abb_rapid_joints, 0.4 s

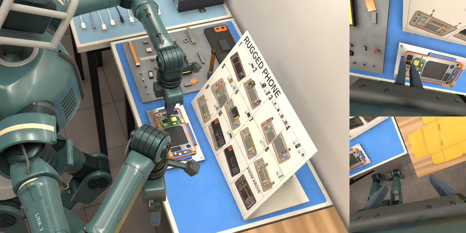R joints 104 81 -73 128 -68 113 -128, 300 -328 253, 0 0 -100, 0 -100 0, 110. L joints 75 30 -85 109 77 -92 87, 399 77 45, 0 0 -100, 16 -99 0, 11. Torso joints 342. Base. Camera 233 -949 1360, 11 60 -79, 99 -14 2
T_ROB_R: MoveAbsJ [104.2,80.7,-73.0,127.6,-68.0,112.5,-128.3], vmax, fine, tool0;
T_ROB_R: g_MoveTo 110.0;
T_ROB_L: MoveAbsJ [75.5,30.2,-85.1,109.2,77.4,-91.5,87.2], vmax, fine, tool0;
T_ROB_L: g_MoveTo 11.2;
Set_torso [341.7];
Set_base [0.0,0.0,0.0];

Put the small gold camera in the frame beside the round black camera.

T_ROB_L: MoveAbsJ [74.3,30.1,-85.9,108.7,75.9,-90.4,86.9], vmax, fine, tool0;
T_ROB_L: g_MoveTo 8.7;
